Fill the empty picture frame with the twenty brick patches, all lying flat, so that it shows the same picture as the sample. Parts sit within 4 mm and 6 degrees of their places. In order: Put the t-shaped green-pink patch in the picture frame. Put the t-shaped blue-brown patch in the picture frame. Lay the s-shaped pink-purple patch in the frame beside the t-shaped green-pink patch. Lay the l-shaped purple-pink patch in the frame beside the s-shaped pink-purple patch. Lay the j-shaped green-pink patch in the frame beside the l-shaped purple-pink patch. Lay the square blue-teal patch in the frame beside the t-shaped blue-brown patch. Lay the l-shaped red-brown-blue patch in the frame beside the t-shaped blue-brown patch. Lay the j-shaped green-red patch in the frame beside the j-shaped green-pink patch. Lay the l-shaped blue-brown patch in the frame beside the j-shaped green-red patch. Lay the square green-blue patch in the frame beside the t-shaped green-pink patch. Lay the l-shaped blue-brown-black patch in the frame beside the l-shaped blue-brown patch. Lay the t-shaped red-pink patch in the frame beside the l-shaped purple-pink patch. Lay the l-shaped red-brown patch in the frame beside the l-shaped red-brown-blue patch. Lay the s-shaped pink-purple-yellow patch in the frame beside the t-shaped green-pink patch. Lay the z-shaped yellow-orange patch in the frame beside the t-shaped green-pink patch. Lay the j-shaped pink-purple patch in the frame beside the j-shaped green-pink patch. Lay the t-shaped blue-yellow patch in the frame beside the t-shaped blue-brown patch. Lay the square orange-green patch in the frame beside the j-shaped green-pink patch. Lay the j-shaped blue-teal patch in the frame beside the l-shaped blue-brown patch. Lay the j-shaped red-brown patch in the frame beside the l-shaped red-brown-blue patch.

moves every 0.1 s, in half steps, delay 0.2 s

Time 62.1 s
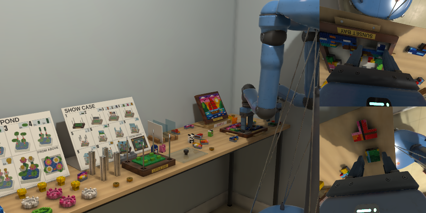C513 R683652803500600500563500423053e714602729 L629649753500600500428501431059e632602674

R500506500 L500510500500498500500
R500506500 L500510500
R500504500 L499510498
R500502500 L499508498
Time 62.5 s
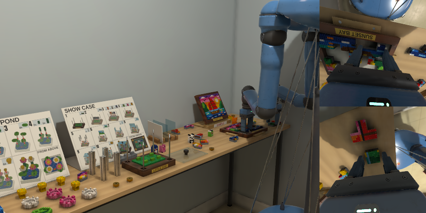C513 R683653803500600500563500423053e714602729 L629651753500600500428501430059e632602674

hold
R500500500
hold
R500500500500500500478 L500502500500500500514
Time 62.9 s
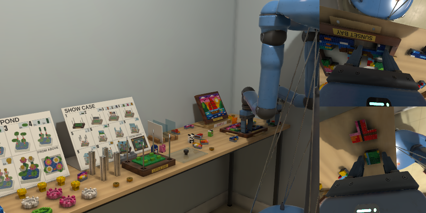C513 R683654803500600500563500423053e714602729 L629652753500600500428500430059e632602673

hold
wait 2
L500500500
hold
hold
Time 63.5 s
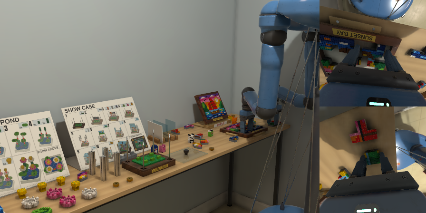C513 R683654803500600500563500423039e714602729 L629653753500600500428500430073e632602673

R500494500 L500496500
R500488500 L500494500
R500472500500500500490 L501488502
R499452498 L500482500
R495444497500512500500 L499478496
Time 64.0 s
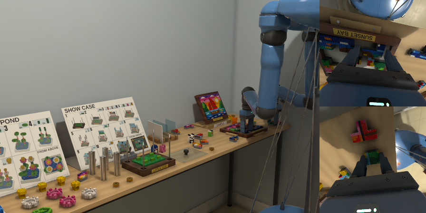C513 R683653803500600500563500423039e714602729 L629652753500600500428500430073e632602673

R488444493498530501500 L493476492
R478458488498552501500 L485476484
R468480482500574500500 L478476473
R462494478500590500500 L471480465500502500500
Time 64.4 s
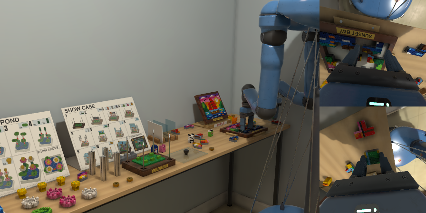C513 R682641802500600500554500416038e713602731 L628647752500600500428500430073e632602673

R459498474498596501500 L465484458500504500500
R459500474498598501500 L464490454
R458500477501598502500 L464494454498502501500
R458500477501598502500 L464498456499504502500
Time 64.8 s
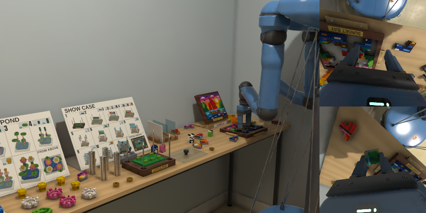C513 R673639797500600500483500401038e714602732 L621643743501600501427501431073e632603665

R460500476501598502500 L462500457
R460500478501598502500 L462500455500502500500
R458500479501598502500 L462500455500502500500
R458500477499598502500 L467504460498502501500
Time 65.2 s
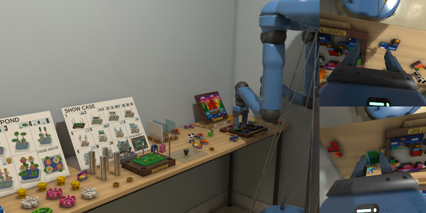C513 R665639792500600501426500433038e714602733 L614642735500600500426500433073e633602659

R460500476498598501500 L473510466498502501500
R460506476498598501500 L481516478
R460512476498598501500 L490522488
R463520480500590500500 L496524495
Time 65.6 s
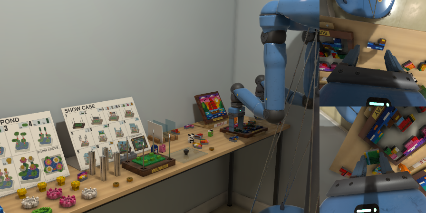C513 R655639787500600501400500501038e713602736 L606643726500600500425500434073e636602654

R470526482501576502500 L500522500
R480526487501552502500 L500518500
R490520495500526500500 L500510500
R498510499 L500506500
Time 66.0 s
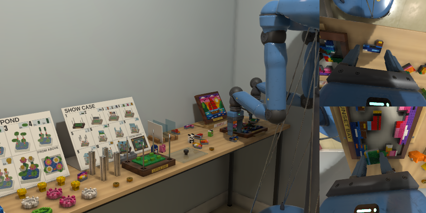C513 R647643782500600501423500564038e711603738 L605648724500600499425500434073e637602652

R500504500500502500500
hold
hold
hold
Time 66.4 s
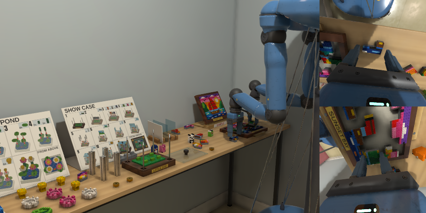C513 R646646781500600501431500572038e711603738 L605650724500600499425500434073e637602652

hold
R501502502 L502502499500502500500
R503506503 L502506499
R502510501 L502508499
R500510500 L502510499
R500510500 L500510500500502500500
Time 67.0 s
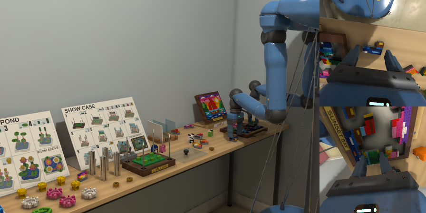C513 R646647782500600500431500572038e711603738 L605651724500600500424500435073e637602652

R500510500 L500510500
R502510499 L500510500
R502508499501498502500 L500508500
L500502500
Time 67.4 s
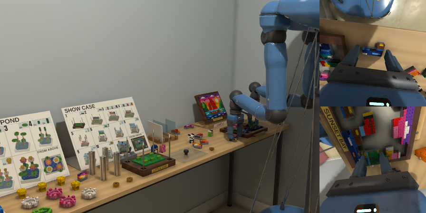C513 R646650782500600500431500572038e711603737 L605653724500600499424500435073e637602652

R500500500500500500500
hold
R500498500500500500534 L500500500500500500478
hold
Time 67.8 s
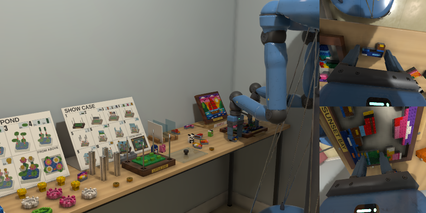C513 R646651782500600501430499572038e712602737 L605654724500600499424500435073e637602652

hold
hold
hold
hold
hold
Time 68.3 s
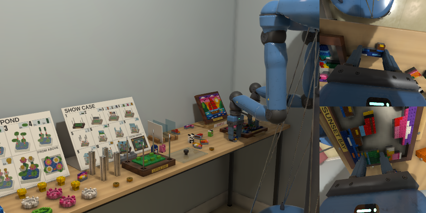C513 R646651782500600501430499572048e712602737 L605654724500600499424500435059e637602652

hold
hold
R500498500 L500494500
R500494500 L500486500
R502486501 L500472500
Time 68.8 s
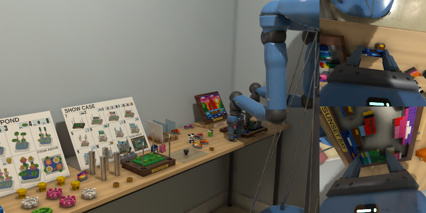C513 R646651782500600501430499572072e712602737 L605654724500600499424500435059e637602652

R506478505 L500452500
R518474511 L505442503500510500500
R533472520500502500500 L509444510500528500500
R544476529499504498500 L516458520500552500500
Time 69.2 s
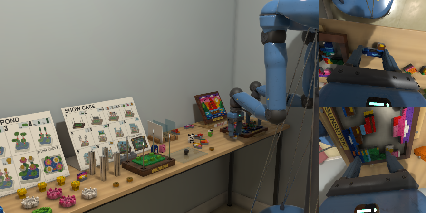C513 R647648782500600501430499572072e712602737 L605648724500600500424500435059e637602652

R552482535499504498500 L525480528502576499500
R557490538500504500500 L530494531502590499500
R557496539 L532498532500596500500
R557500539500502500500 L533500534500598500500
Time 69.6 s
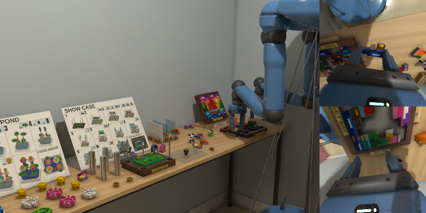C513 R656642788500600500432500573072e713602735 L609639728500600500405500469059e635602656

R557500538499504498500 L533500534502598499500
R557500539499504498500 L533500534502598499500
R557500539500504500500 L531502535500598500500
R557500539502504499500 L530504533500598500500
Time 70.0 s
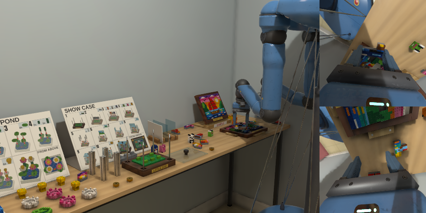C513 R669642797500600500434500575072e713602733 L616639736500600501410500543059e633602660

R557500539 L532506532500598500500
R557500538499502498500 L532508532500598500500
R554504534499504498500 L533510534500598500500
R541510527 L533510534500598500500
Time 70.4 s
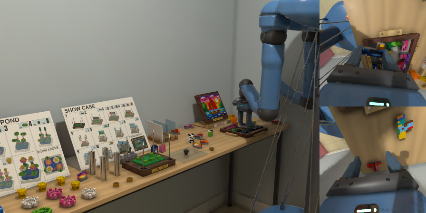C513 R684642807500600500436500577072e711602735 L624640744500600500473500596059e632602668

R526518517 L531508535500598500500
R513524509500502500500 L527512530500588500500
R504526501 L523518522501572498500
R500520500 L515518516501548498500
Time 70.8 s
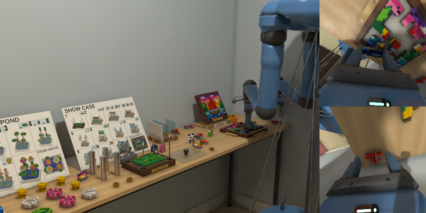C513 R691644812500600500437500578072e710603736 L631642751500600499538501592059e632602674

R499514498 L507514508500524500500
R500508500 L502510501
hold
L499500498500500500500
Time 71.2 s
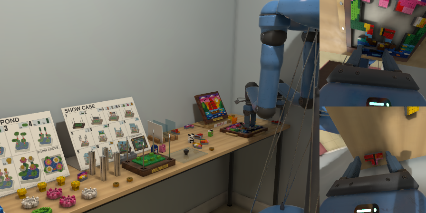C513 R692649812500600499438500578072e710602736 L634646755500600499570500571059e632602677

hold
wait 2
R500502500 L500502500
R500504500 L502504499500502500500
R500508500 L502506499
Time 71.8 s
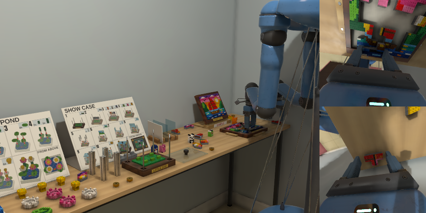C513 R692650812500600499438500578072e710602736 L634646755500600499571500571059e632602676

R501510502 L500508500
R501510502 L499508498
R501510502 L499508498
R500510500 L500510500
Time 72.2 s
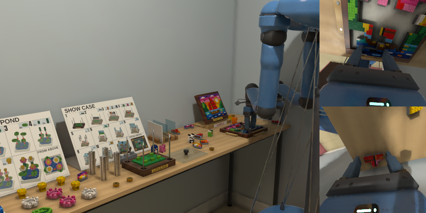C513 R692651813500600499438501578072e710602736 L634648755500600499571500570059e632602676

R500510500 L500510500500502500500
R500508500 L500508500
R500504500
hold
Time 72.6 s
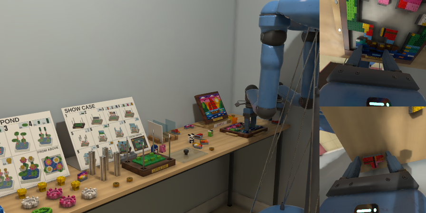C513 R692654813500600499438500578072e710602736 L634650754500600499572500569059e632602676

L500500500
hold
R502500499500498500479 L500500500500500500513
hold
R500500500
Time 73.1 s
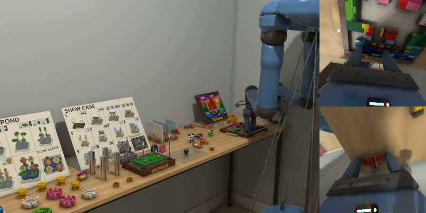C513 R692654813500600499437500578072e710602736 L634651754500600499572500569059e632602676

hold
hold
hold
R500498500 L500498500
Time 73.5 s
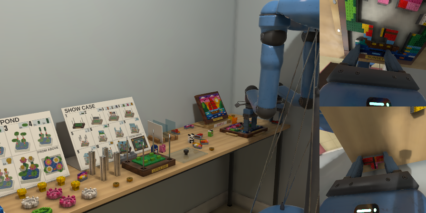C513 R692655813500600499437500578059e710602736 L634651754500600499572500569072e632602676

R500492500 L500492500
R500480500500500500490 L493484498500496500500
R500462500 L472474491500484500500
R495448497500498500500 L450470485500470500500
R480444489500488500500 L421472479500452500500
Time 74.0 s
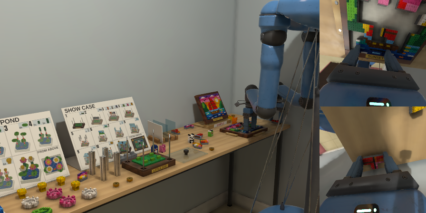C513 R692652813500600499437500578059e710602736 L634649754500600499571500570072e632602676

R462450478500474500500 L400478473501440502500
R434468461500454500500 L393486469501436502500
R412486449500440500500 L389494470500434500500
R400496444500432500500 L387498470500434500500
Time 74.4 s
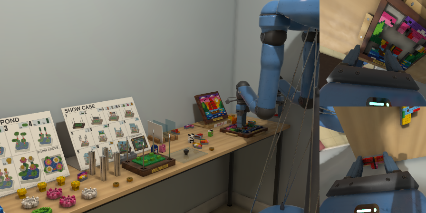C513 R688641810500600500429500571058e710603737 L617643750500600500544500590072e630602673

R398500442499428502500 L387500470499434502500
R397500440499428502500 L387502469499434502500
R395502441499428502500 L387500470499434502500
R395506441498428501500 L389500470499432502500
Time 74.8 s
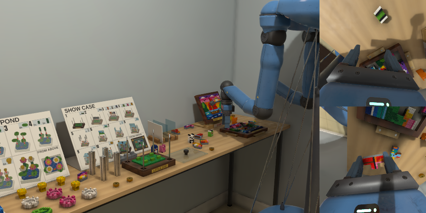C513 R667639798501600500404500527058e712602736 L592642743501600500494500600072e627602674

R396508443498428501500 L390502472501434502500
R398514442499430502500 L398506473501440502500
R400518444501432502500 L414514477499450502500
R415520450501440502500 L444526485499466502500
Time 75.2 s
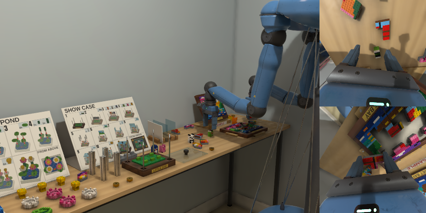C513 R644640785501600500404501473058e706602741 L568642737500600500446500584072e620601678

R435522463498454501500 L473532493500484500500
R461520480498474501500 L491526496500494500500
R483514492499490502500 L498516501
R497508497 L502508499
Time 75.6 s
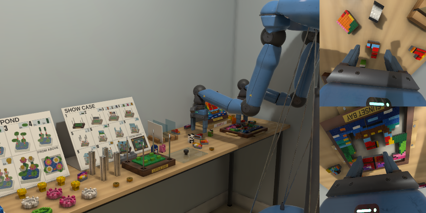C513 R625645774501600500425501434058e697602744 L554648733500600500425500566072e614599680

L502502499
hold
hold
hold
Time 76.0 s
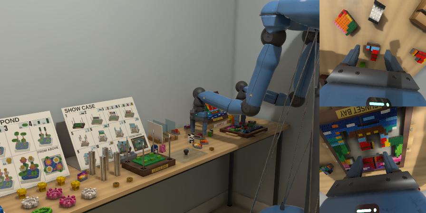C513 R623647773500600500428499430058e696601744 L554650733500600500425500566072e614599680

R499500502 L500500500500500500481
R499504502 L500502500
R499506502 L500506500
R499508502 L500508500
R498510501 L502510499
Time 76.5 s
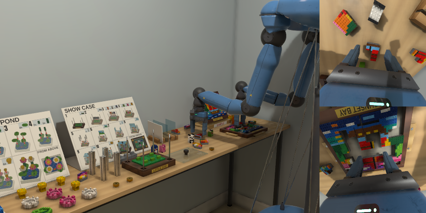C513 R623647773500600500428499430058e696601744 L554650733500600500425500566072e614599680

R500510500 L502510499
R500510500 L500508500
R502510499 L500506500
R502510499 L500504500
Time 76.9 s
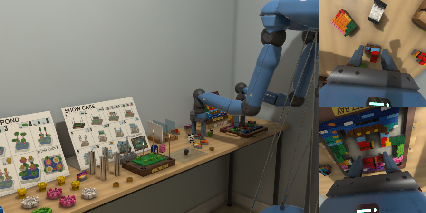C513 R622649774500600500428500430058e696601744 L554652733500600500425500566053e614599680

R500512500 L502504499
R500510500 L500504500
R500504500 L500502500
hold
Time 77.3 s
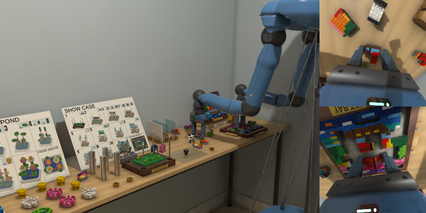C513 R623652774500600500428500430058e696601744 L554654733500600500425500566053e614599680

hold
R500502500500498500513 L500500500500500500478
hold
R500502500500500500500
hold
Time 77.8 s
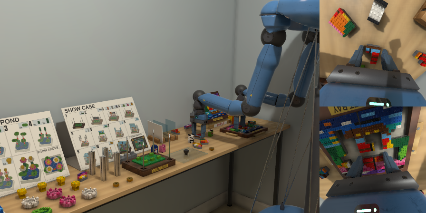C513 R623652774500600500429500430058e696601744 L554654733500600500425500566053e614599680

R500500500
hold
hold
hold
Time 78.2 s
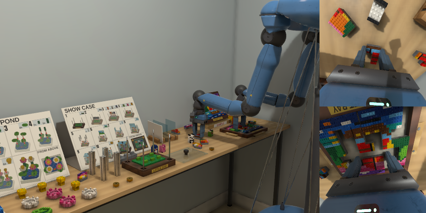C513 R623653774500600500429500430071e696601744 L554654733500600500425500566039e614599680

R500498500 L500496500
R500494500 L500488500
R500486500 L500474500
R500478500 L502456499
R509474502 L511444503500494500500
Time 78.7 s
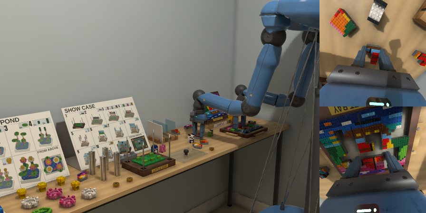C513 R623652774500600500429500430071e696601744 L554653733500600500425500566039e614599680

R524476505 L529442512500484500500
R541482511 L555456524500470500500
R557484517 L585476534500454500500
R566488520 L604492541500442500500
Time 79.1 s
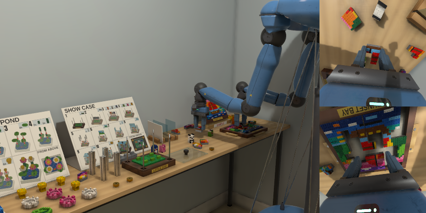C513 R626647775500600500429500430071e700602743 L559640735499600500419499559039e616600680

R570488519 L611498545499436498500
R570488519 L612500547501436498500
R568490520 L612500547502436499500
R568492520 L612502547502434499500
